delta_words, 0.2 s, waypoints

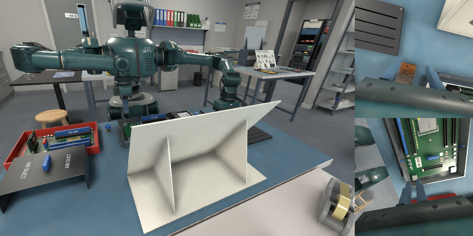R -222 323 713, 0 100 0, 43 0 -90, 13. L 229 363 691, -1 100 1, -90 0 -43, 63. Base. Camera 419, 2 44 90, 100 -5 0

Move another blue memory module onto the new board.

R left 47 down 1 near 23 tipaway 0 L right 0 B500500500
